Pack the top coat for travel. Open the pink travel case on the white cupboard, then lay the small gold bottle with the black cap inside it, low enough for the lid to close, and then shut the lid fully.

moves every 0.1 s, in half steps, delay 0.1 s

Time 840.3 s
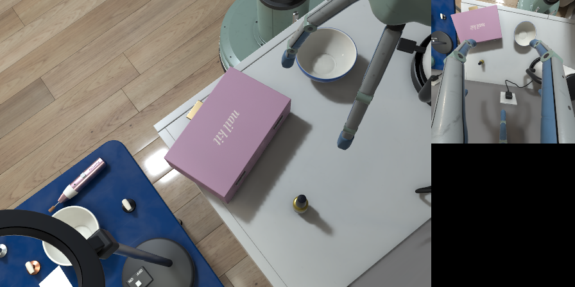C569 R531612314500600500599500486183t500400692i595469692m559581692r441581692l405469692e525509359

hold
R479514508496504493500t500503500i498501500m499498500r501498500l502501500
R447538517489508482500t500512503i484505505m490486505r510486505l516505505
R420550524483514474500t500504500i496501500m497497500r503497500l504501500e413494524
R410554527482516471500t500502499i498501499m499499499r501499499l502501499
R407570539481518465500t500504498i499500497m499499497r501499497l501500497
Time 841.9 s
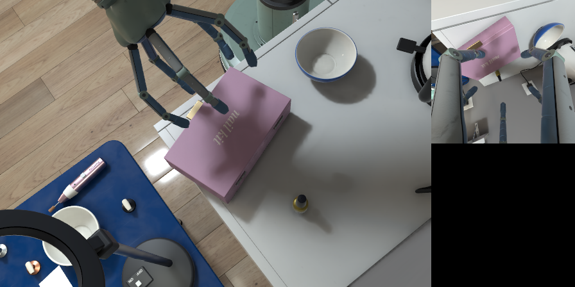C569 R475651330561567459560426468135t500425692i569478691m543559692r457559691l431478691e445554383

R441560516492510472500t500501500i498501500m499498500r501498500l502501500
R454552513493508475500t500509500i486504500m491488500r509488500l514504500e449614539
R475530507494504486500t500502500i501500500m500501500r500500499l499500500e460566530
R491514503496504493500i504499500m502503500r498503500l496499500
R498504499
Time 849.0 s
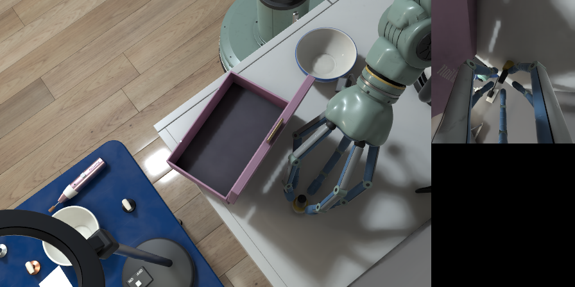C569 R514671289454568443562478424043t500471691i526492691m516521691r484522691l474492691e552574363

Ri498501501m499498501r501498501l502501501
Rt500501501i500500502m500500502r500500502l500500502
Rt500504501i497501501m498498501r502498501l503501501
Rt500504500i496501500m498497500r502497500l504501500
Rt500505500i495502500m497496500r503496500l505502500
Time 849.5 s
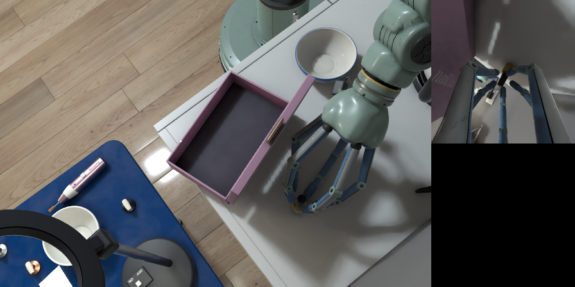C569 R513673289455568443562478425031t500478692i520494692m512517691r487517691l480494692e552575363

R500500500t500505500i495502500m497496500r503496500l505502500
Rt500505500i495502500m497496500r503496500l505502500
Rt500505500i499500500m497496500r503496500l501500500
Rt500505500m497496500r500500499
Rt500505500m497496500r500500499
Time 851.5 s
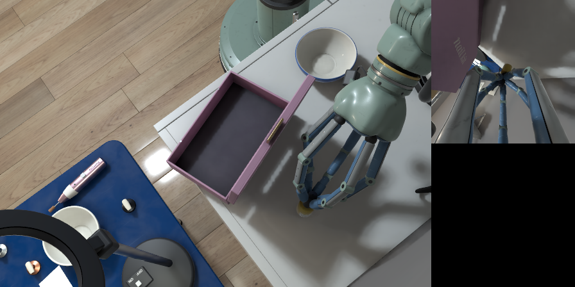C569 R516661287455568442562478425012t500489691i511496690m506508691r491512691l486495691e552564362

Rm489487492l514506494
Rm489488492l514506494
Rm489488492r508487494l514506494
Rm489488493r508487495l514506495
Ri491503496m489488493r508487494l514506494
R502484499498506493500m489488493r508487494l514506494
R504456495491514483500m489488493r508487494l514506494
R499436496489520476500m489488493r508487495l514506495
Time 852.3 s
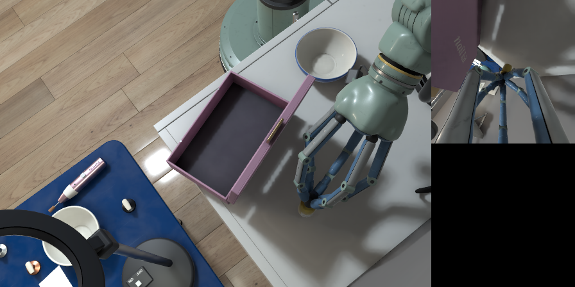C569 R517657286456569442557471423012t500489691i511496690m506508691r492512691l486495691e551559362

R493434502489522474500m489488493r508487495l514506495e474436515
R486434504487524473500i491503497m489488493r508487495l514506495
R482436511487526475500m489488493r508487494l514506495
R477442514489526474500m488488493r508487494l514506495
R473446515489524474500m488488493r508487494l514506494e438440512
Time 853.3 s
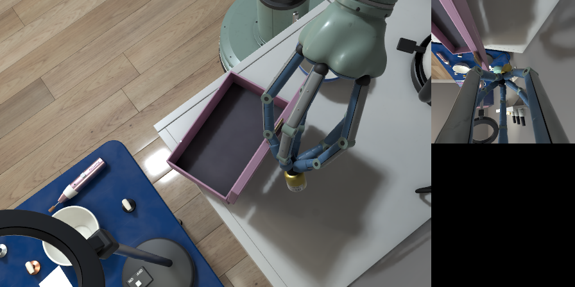C569 R506629294467576444499440420012t500489691i511496690m506508691r492512691l486496691e520529371

R456474528492526472500m488488492r508487494l514506494e418466515
R455482530491526474500m488488492r508487494l514506494e424472515
R455488532494526473500i492503497m488488493r508487495l514506495e425476519
R450498533494526473500m488488492r508487494l514506494
R454506534494526473500m488488493r508487494l514506494
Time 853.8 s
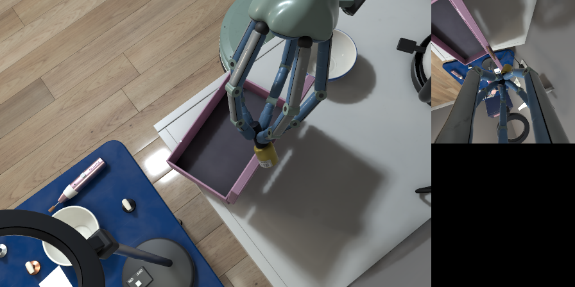C569 R495625303473578444465438430012t500489691i511496690m506508691r492512691l486496691e499524377

R457512533495528474500m488488493r508486494l514507494
R461522532495528474500m488488493r508487494l514507494
R465534533495526475500m488488492r508487494l514507494
R469542534495526475500m488488492r508486494l514507494
R472550531495528474500m488488492r508486494l514507494
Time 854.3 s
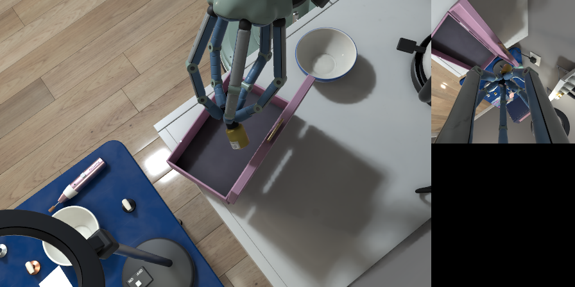C569 R486632311478581445436446446012t500489691i511496690m506508691r492512690l486496691e484529384

R479560529496528472500m488488493r507486494l514507494e471524493
R486572527496526472500m488488493r507486494l514507494e479538487
R489586528497526474500m488488493r507486494l514507494e485556495
R493586523497526476500t499511495m488488492r507486494l514507494e495564496
R501582519498522479500m488488492r507486494l514507494e505556489
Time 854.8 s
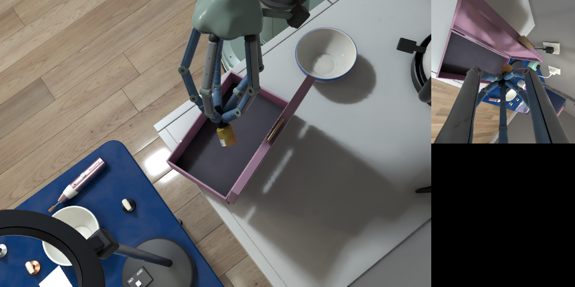C569 R482652318485583447414462466012t500489691i511496690m506508691r492512690l486496691e479541383

R500562513498518485500m488488492r507486494l514507494e510540486
R500538508498510491500i493502497m488488492r507486494l515507494e507526490
R501518504499504496500m488488492r507486494l515507494e502510492
R501506502501502498500m488488492r507486494l515507494e502504499
Rm488488493r507486494l515507494
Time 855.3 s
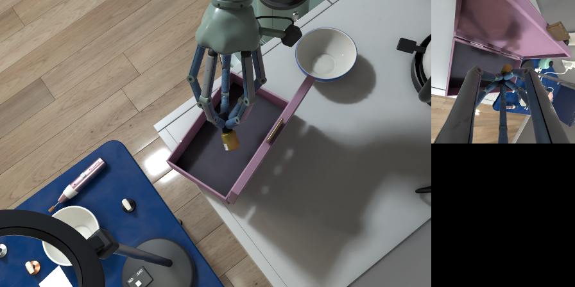C569 R483662320487584447408469475012t500489691i511496690m506508691r492512690l486496691e481548381

Rm488488493r507486494l515507494
Rm487488492r507486494l515507494
R502504501m487488492r507486494l515507494
R504520499m487488492r507486494l515507494
R507538496t499511495m487488492r507486494l515507494
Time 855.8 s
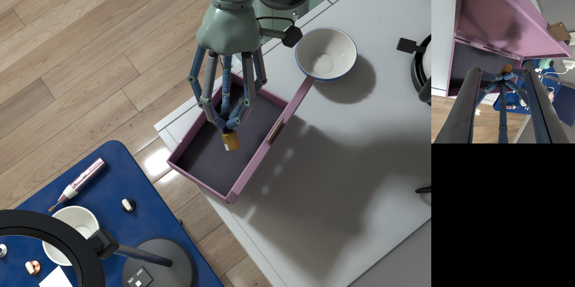C569 R483663320487584447408470475012t500489691i511496690m506508691r492512690l486496691e482549380

R508544494t499511495m487488492r507486494l515507494
R504540495t499511495m487488492r507486494l515507494e530530471
R502532499t499511495m487488492r507486494l515507494e521524473
R504526499t499511495m487488492r507486494l515507494e517518480
R502516501t499511495m487488492r507486494l515507494e510514486
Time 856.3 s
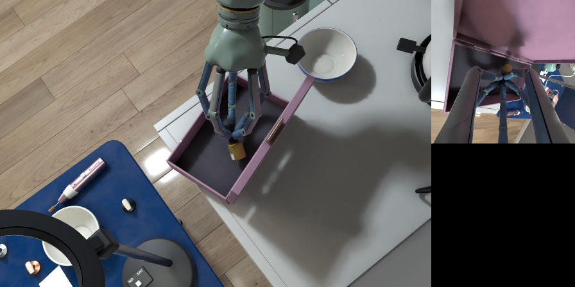C569 R484673319487584447408470475012t500489691i511496690m506508691r492512690l486496691e489556374

R500512500t499511495m487489492r507486494l515507494e504506487
R499510502t499511495m487489492r507486494l515507493
R500512508t500508497i495501499m490491495r506489496l511505496
R497514510t500503499i498501500m497497499r502496499l504502499
R495516509t500499500i500500501m501501501r500501500l500500499
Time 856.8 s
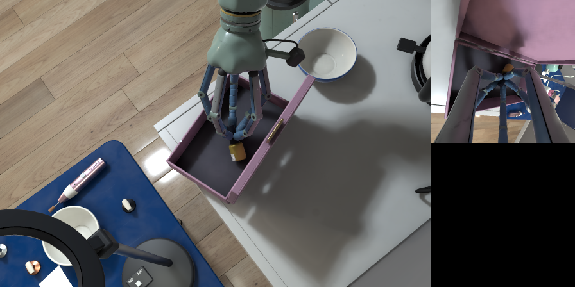C569 R484676321487584447408469475013t500489691i512496690m506509691r491512691l485495692e489559373

R498516506t500498500i501500501m501501500r499501500l500500499
R499514504t500498500i502499501m501502500l500500499
R498508501t500497500i503499501m502502500r499501499l501500498
Rt500494500i506498500m505506500r497504499l498499498
Rt500492500i510497501m507509500r495507499l495498498
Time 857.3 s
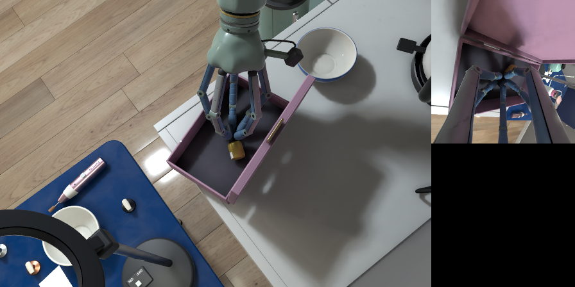C569 R484678322487584447408470475021t500484691i515495690m509512691r489515691l481494691e489561373

Rt500493500i509497501m507509500r496506500l494498499
Ri504499501m503504501r498502501l497499501
Rm500500501r501498501l500500501
Rm499498500l502501500
R498500501l502501500
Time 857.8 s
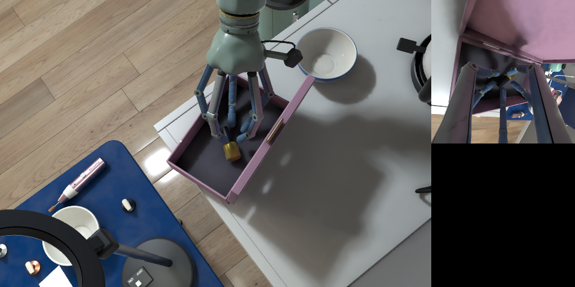C569 R484678322487584447408469475035t500477691i522493691m514519692r486519691l477492691e490560372

hold
hold
hold
R500494500t500498500i501500500m501501500r499501500l499500500
R500486500t500496500i503499500m502503500r498503500l497499500
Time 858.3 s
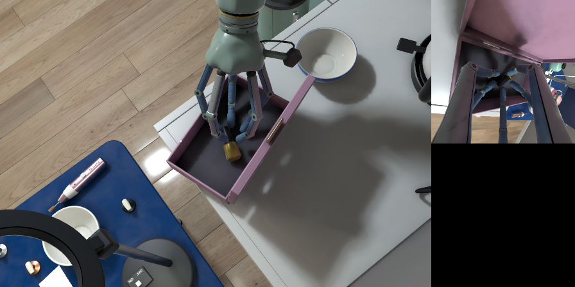C569 R483678322487584447408469475034t500477691i522493691m514519691r486519691l478493691e489560373

R500472500l496499500e482476503
R501458498501500498500t500497500i503499500m502502500r498503500e473460506
R500432494505502489500t500495500i506498500m503505500r497505500l494498500e460434509
R507412492511506478500t500497500i503499500m502503500r498503500l497499500e457404504
R511402485514506473500t500493500i507498500m505506500r496506500l493498500
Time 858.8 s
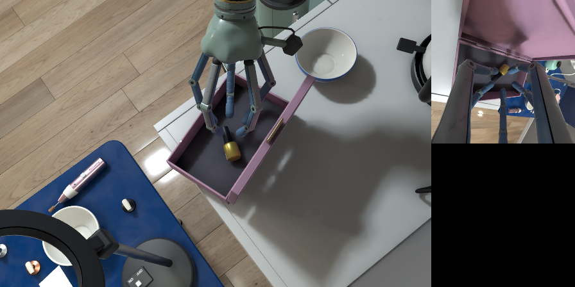C569 R484663321491587451406477476048t500470691i529491691m518524691r482524692l471491691e482546374

R512404481515506471500t500497500i503499500m502502500r498502500l497499500
R520406475515508471500t500493500i507498500m504506500r496506500l493498500
R524408470517508472500t500497500i503499500m502502500r498502500l497499500
R537416461519508470500t500493500i507498500m505506500r495506500l493498500
R546426458520508468500t500498500i503499500m502502500r498502500l498499500
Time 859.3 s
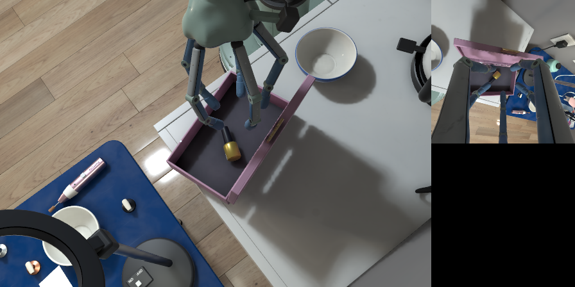C569 R491640315509593464402503482063t500462691i536488692m522530691r478530692l464488692e485520368

R554436452519508470500t500493500i507498500m504506500r496506500l493498500
R562450448519508472500t500497500i502499500m502502500r498502500l497499500
R565470451518506474500t500492500i507498500m504506500r496506500l493498500
R557486457515506477500t500498500i503499500m502502500r498502500l498499500
R538494470509504484500t500493500i507498500m504506500r496506500l493498500
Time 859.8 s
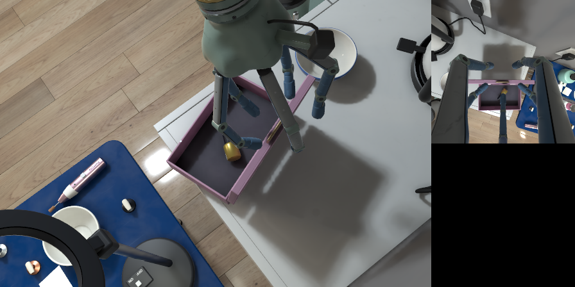C569 R507628303527594478404526492080t500453691i544486692m527537691r473537692l457486692e492519359

R521500486503502490500t500490500i510497500m506509500r494509500l490497500
R509498492t500489500i510497500m506509500r494509500l489497500
hold
hold
hold
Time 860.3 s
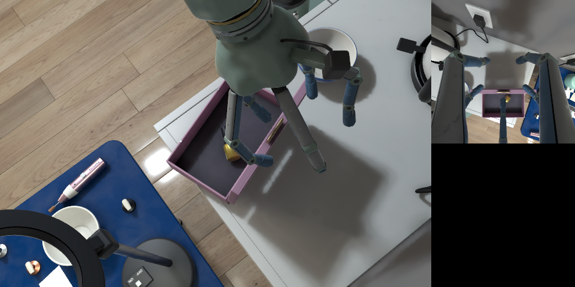C569 R510628301531593479405530493102t500442691i554482692m533546691r467546692l446482692e491521357

R497528503
R494554505
R492562506
R489552509499500498500t500498500i502499500m501502500r499502500l498499500
R485538514497500495500
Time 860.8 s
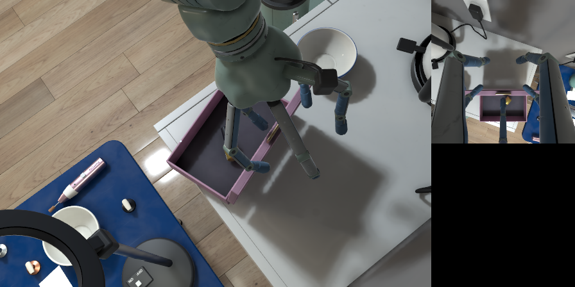C569 R509639303532592479405531493103t500442691i554482692m534546691r466546692l445482692e489529356

R476526516494502492500i503499500m502502500r498502500
R464516522491502489500t500498500i503499500m502503500r498503500l497499500
R453508530490500486500
R448506534491500487500t500497500i503499500m502503500r498503500l497499500
R450510535491500487500
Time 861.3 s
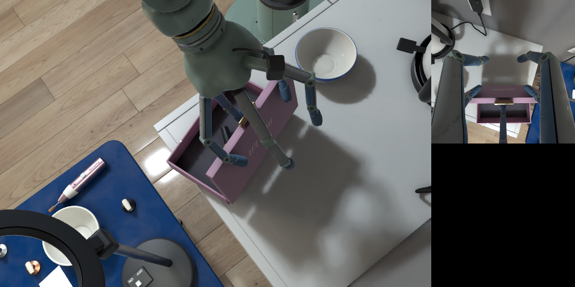C569 R499643309541587472409540491111t500439691i558481692m536550691r464550692l441481692e475533362

R448514532491500487500t500496500i503499500m502503500r498502500l497499500
R446518534491498487500t500498500m501502500
R443520535490500484500t500497500i503499500m502502500r498502500l497499500
R447524536487500479500
R449530537486500477500t500497500i503499500m502502500r498502500l497499500
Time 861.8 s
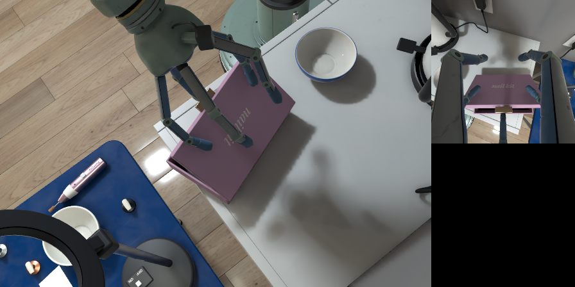C569 R486647318553577464415552486119t500434691i562480692m539553691r461553692l438480692e456543372

R452534534485500474500t500499500
R455540530483500474500t500498500i503499500m502502500r498502500l497499500
R460540528482500476500
R468536522486500479500
R479532514488500484500t500499500
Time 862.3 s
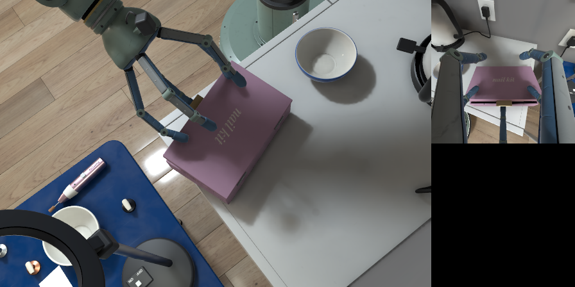C569 R476656325568558455429566477125t500432691i565479692m540555691r459556692l435479692e444568381

R487528509491502489500e479560521
R494524505e481540513
R496518501497502497500e487526509
R499512502e490516505
R499508504r501499500e493508504
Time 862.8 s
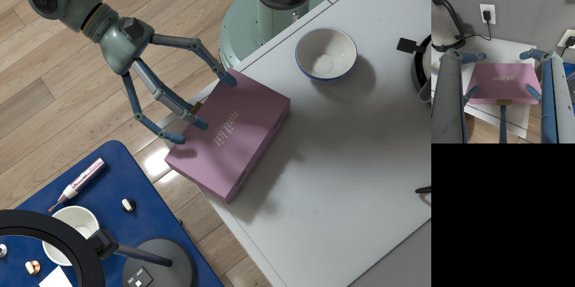C569 R474661326571552452433569474126t500431691i566479692m540555691r459556692l435479692e440579385

hold
R501500498500500500500
hold
R498498501t500497500i503499500m502503500r498502500l497499500
R486488510501500502500e483476507
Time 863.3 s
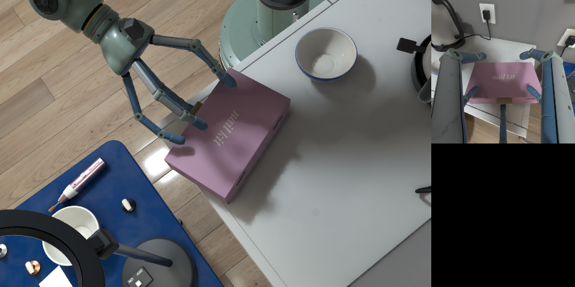C569 R474661326571551452433569474127t500431691i566479692m541556691r459556692l434479692e440579385

R474474517503500505500e471456512
R474448515506500508500t500496500i504499500m503504500r497504500l496499500
R489428507509500511500t500498500i502499500m501501500r499502500l498499500
R499412502510498514500t500494500i506498500m504505500r496505500l494498500
R502406501510498514500t500499500i501500500m501501500r499501500l499500500
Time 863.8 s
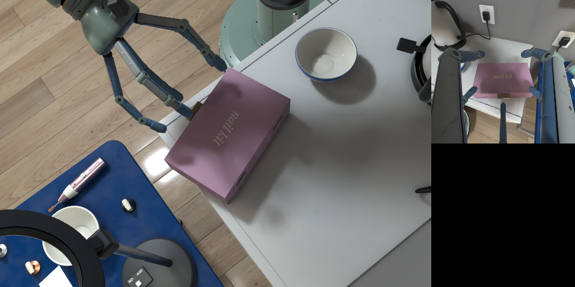C569 R470647329566560454427564479137t500425691i571477692m544560692r456560692l429477692e436556387

R502406499512498514500t500494500i506498500m504505500r496505500l494498500
R503410497512498514500t500499500i501500500m501501500r499501500l499500500
R502428499509498511500t500493500i506498500m504505500r496505500l494498500
R501450498506498506500t500493500i506498500m504505500r496505500l494498500
R501474498t500494500
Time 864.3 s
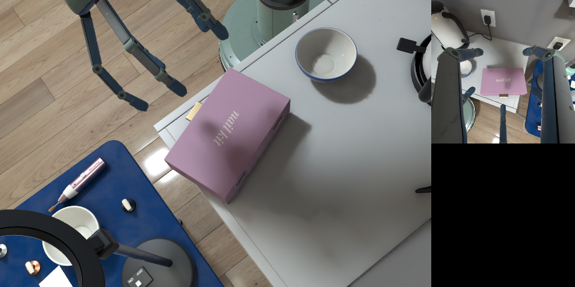C569 R470627329558571460420557484154t500417691i578475692m549567692r451567692l422475692e440530388

hold
hold
hold
hold
hold
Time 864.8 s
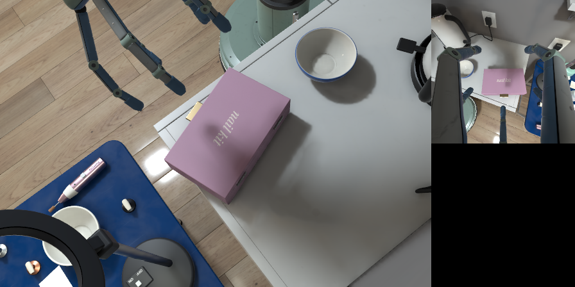C569 R470626329559571461420558483158t500415691i581474692m550569692r450569692l419474692e440529387

hold
hold
hold
hold
hold
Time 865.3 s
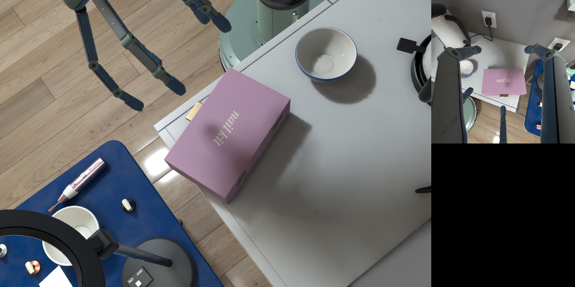C569 R470626329559571460420558483158t500415691i581474692m550569692r450569692l419474692e440530387

done
